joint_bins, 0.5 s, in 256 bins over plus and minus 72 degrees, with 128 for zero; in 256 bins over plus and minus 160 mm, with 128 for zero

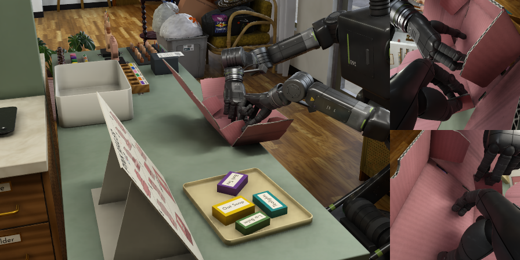R joints 72 21 -57 88 74 -72 -31, 547 3 17, 14 -1 -99, 13 99 1, 72, tips 15 3 124, 24 90 125, 7 89 125, -10 41 64, -22 40 58. L joints 63 47 -49 107 74 -52 -51, 568 130 59, 60 -7 -80, -3 99 -11, 0, tips 12 -40 124, 28 -51 125, 6 -53 124, -9 -40 60, -21 -40 54. Torso joints 184. Base. Camera 1069 1411 636, -24 -89 -39, -96 27 -3

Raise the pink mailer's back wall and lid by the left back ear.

128 128 128 128 128 128 128 183 128 128 128 128 128 128 128 128 128 128 128 128 128 128 128 114 134 128 139 109 144 130 0 130 127 127 127 129 127 128 128 128 127 127 126 128 126 126 128 128 128 128
